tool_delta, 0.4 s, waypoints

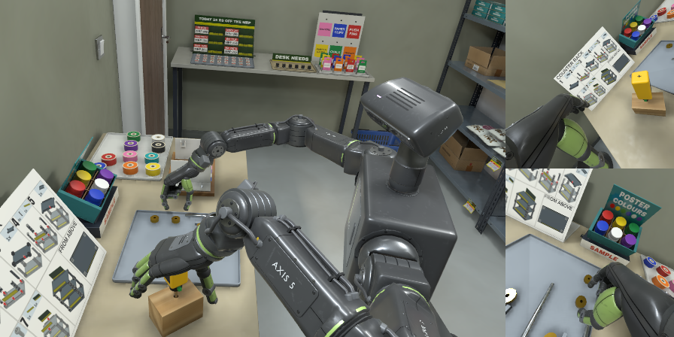R -168 737 1007, 2 97 -26, -100 1 -3, 27, tips 15 18 124, 15 76 126, 6 43 75, -10 40 66, -22 39 59. L -77 522 480, 0 100 0, 98 0 -22, 96, tips 15 12 123, 21 -106 124, 4 -106 125, -13 -107 122, -28 -104 102. Base. Camera 1652, 5 50 86, 100 -9 0

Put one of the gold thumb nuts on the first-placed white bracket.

R489503544500500496499t500500500i500500500m500500500r500499499l500500500 L500500500 B500500500
